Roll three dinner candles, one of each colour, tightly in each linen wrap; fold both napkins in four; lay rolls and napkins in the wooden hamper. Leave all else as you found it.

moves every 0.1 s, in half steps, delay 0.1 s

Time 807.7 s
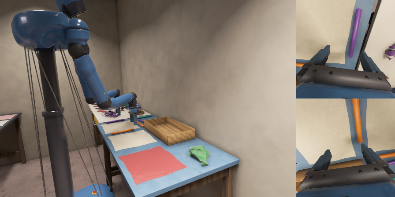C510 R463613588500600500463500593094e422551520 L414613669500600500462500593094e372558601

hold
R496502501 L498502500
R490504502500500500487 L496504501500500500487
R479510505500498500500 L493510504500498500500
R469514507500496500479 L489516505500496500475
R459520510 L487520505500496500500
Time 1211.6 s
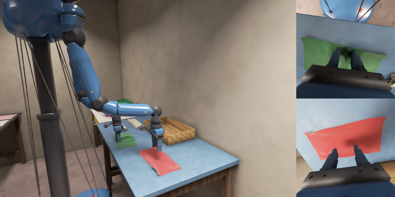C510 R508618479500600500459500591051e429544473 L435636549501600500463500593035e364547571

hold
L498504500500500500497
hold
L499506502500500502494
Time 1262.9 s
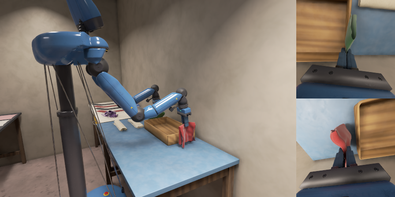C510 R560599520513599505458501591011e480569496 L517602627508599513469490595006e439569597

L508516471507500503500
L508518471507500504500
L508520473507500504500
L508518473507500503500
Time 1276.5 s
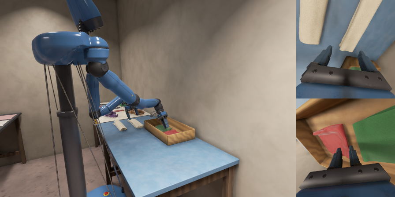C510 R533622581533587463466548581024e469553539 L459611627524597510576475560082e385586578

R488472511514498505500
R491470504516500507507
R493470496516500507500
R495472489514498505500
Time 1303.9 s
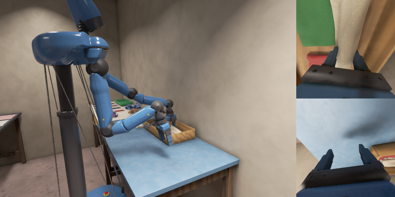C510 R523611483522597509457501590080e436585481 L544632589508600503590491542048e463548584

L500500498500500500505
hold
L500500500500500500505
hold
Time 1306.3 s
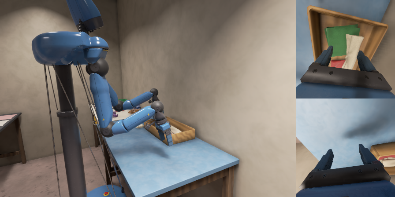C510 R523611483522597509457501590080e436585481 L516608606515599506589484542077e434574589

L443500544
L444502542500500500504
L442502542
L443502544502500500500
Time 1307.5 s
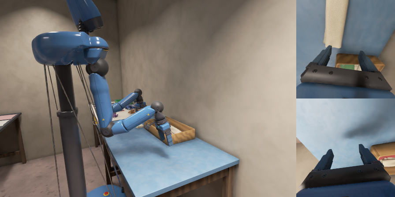C510 R523611483522597509457501590080e436585481 L479611635513599505590486542084e409583593

L449522547498500509500
L449522545498500509500
L453526544498500509500
L458532541496500509500
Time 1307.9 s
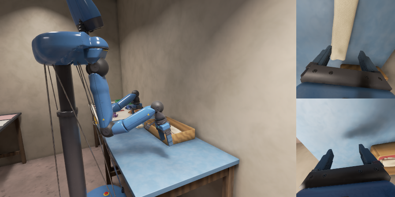C510 R523611483522597509457501590080e436585481 L468616645507600503591492542084e406583595

L467536536496500509500
L476534528497500507500
L484526520499500504500
L490516511501500504500
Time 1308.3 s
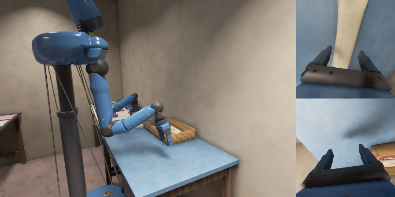C510 R523611483522597509457501590080e436585481 L461624652501600500591499542084e405583597

L495508505
L498502500
hold
hold
L500502500
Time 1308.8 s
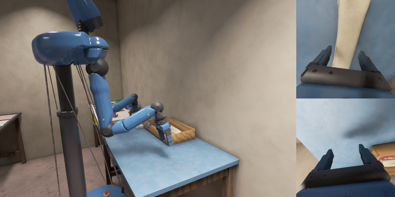C510 R523611483522597509457501590080e436585481 L460626653500600500591500542084e405583598

L500506500
L500512500
L500518500
L500524500
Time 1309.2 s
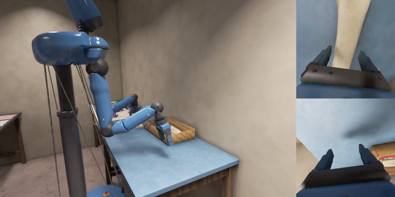C510 R523611483522597509457501590080e436585481 L461627653500600500591500542084e405583597

L500526502
L500526500
L500522500
L500514500
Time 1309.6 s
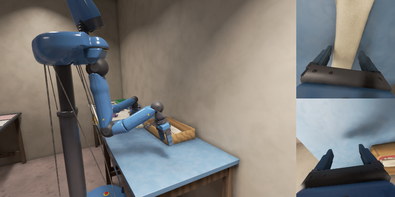C510 R523611483522597509457501590080e436585481 L461633654500600500591500542084e405583597

L500508500
hold
hold
hold
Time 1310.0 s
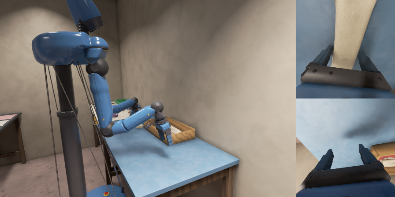C510 R523611483522597509457501590080e436585481 L461635654500600500591500542084e404583597

L500500500500500500497
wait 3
L500498500500500500497
hold
L500500500500500500497
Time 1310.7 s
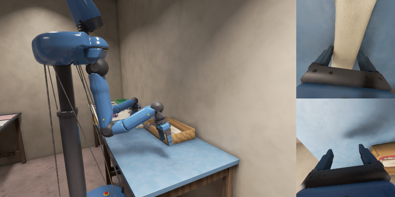C510 R523611483522597509457501590080e436585481 L461635654500600500591500542078e405583597

hold
L498500500500500500497
hold
L500498500500500500497
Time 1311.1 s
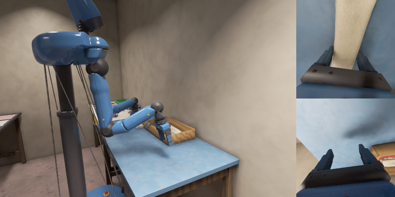C510 R523611483522597509457501590080e436585481 L461635654500600500591500542072e405583597

hold
L500500500500500500497
L500500500
L500500500500500500497
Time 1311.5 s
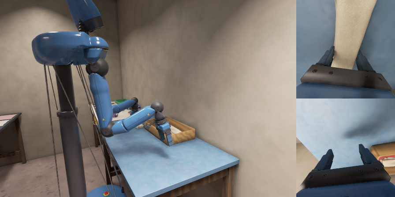C510 R523611483522597509457501590080e436585481 L461635654500600500591500542066e405583597

hold
L500500500500500500497
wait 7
L498494500
L498488499
L498476499
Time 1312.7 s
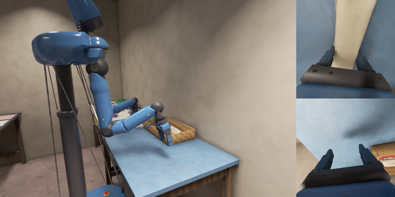C510 R523611483522597509457501590080e436585481 L461635654500600500591500542065e405583597

L498466499501500498500
L495458495501500496500
L492454492501500496500
L491456486503500493500
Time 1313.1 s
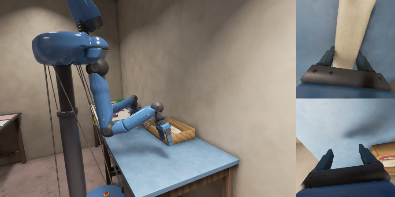C510 R523611483522597509457501590080e436585481 L460629653501600501591499542065e404583596

L490460482504500491500
L487460478506500488500
L486462475503500487500
L491466471504500489500
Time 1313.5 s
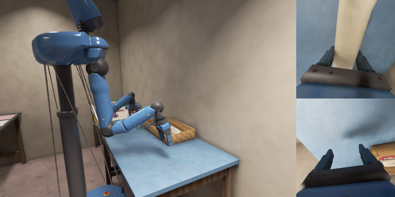C510 R523611483522597509457501590080e436585481 L457619649508600504590491542065e400584592

L497472470504500491500
L504482464503500493500
L509488461
L513492458
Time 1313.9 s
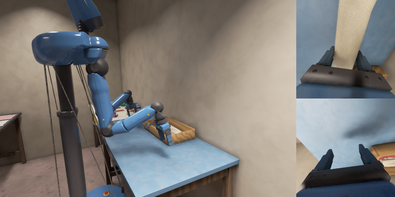C510 R523611483522597509457501590080e436585481 L457613642516599506590483541065e395585587

L514496456
L514496454500500498500
L516496455
L516496455
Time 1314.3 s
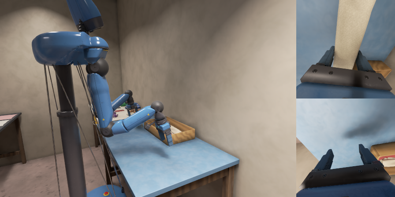C510 R523611483522597509457501590080e436585481 L460612633516598507589482541065e392586584

L516496455
L516496455
L516496455
L514496454
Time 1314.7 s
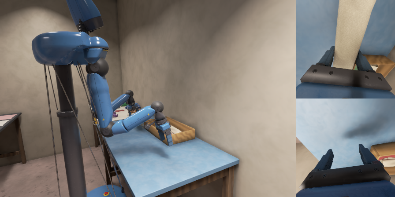C510 R523611483522597509457501590080e436585481 L463612623516598507589482541065e390586582

L514496454500500498500
L516496455
L516496455
L516496455
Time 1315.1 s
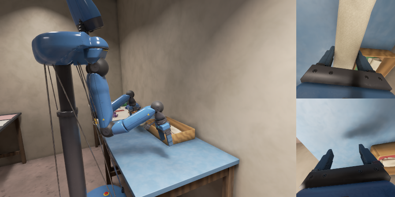C510 R523611483522597509457501590080e436585481 L467611613517598507589482542065e389586581

L516496455
L519496457
L521498456
L521498456
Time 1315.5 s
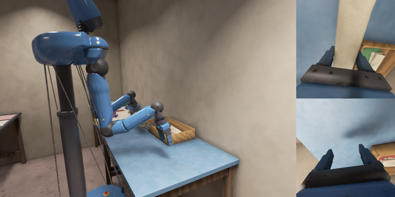C510 R523611483522597509457501590080e436585481 L471611603517598507589481541065e390586581

L521498456
L521498458
L521498458
L521498456
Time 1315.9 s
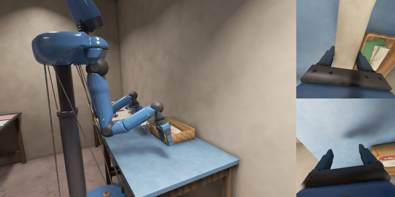C510 R523611483522597509457501590080e436585481 L475611593517598507589481541065e393586582

L521498456
L523498458
L521498458
L521498458
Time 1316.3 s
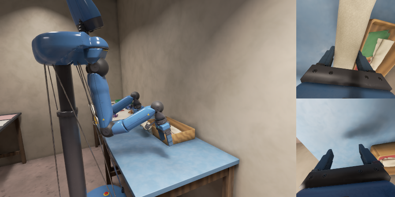C510 R523611483522597509457501590080e436585481 L480611584517598507589482541065e397585581

L521498458
L521498456
L521496458
L520498462
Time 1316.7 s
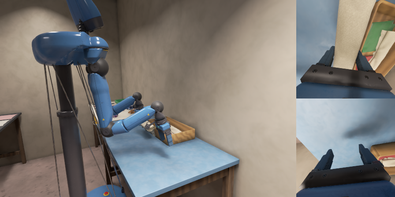C510 R523611483522597509457501590080e436585481 L485611574517598507589481542065e402585580

L517498467
L511498477
L507498486
hold
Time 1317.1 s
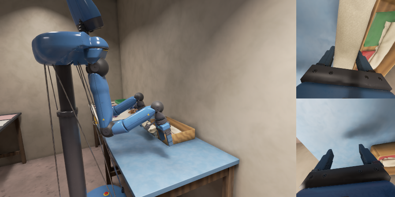C510 R523611483522597509457501590080e436585481 L488611568517598507589482541065e406584578

L500498498
hold
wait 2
L504498501
L509498504
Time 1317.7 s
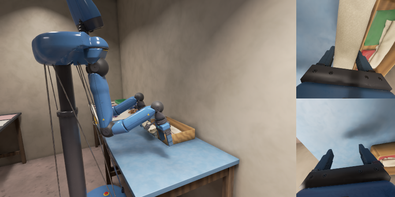C510 R523611483522597509457501590080e436585481 L489611567517598507589482541065e407584578

L516498507500500502500
L521498510
L525498511499500502500
L525500511499500504500
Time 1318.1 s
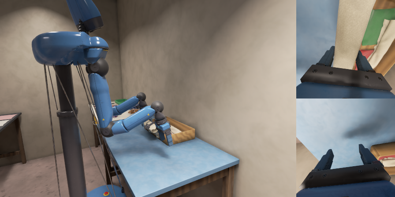C510 R523611483522597509457501590080e436585481 L492611568516598507589482541065e410583577

L525498511
L525498511499500502500
L525498511499500502500
L525500511499500502500
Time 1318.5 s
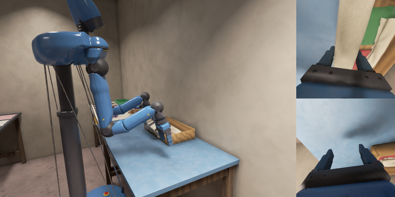C510 R523611483522597509457501590080e436585481 L499611571513599506590486542065e416581577

L525500511499500504500
L525502511497498507500
L525504509496500507500
L525504509496500507500
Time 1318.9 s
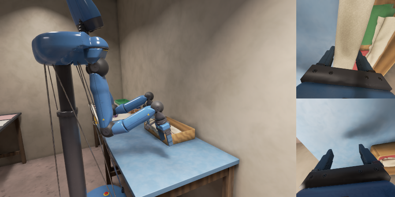C510 R523611483522597509457501590080e436585481 L504612573509600504590490542065e423579578

L523504511498500509500
L523504509496500509500
L523506509496500509500
L523506509496500509500
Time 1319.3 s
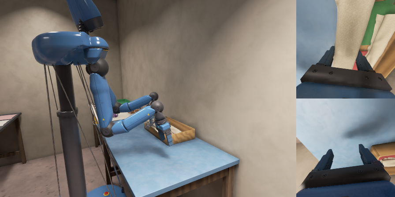C510 R523611483522597509457501590080e436585481 L510613575502600501591498542065e431576579

L521508510496500511500
L520510508496500511500
L520510508496500509500
L521510510496500509500
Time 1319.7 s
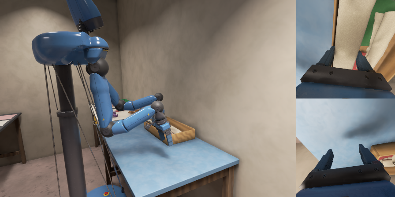C510 R523611483522597509457501590080e436585481 L515616577493600498590507542065e439571580

L520512508496500507500
L518516506497500505500
L516520507
L516520507
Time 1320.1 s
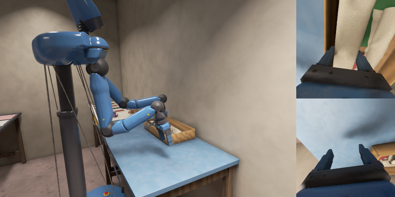C510 R523611483522597509457501590080e436585481 L519619579488599495590513542065e445566581

L514520507
L516520507501500496500
L516522507504500491500
L516522507504500489500
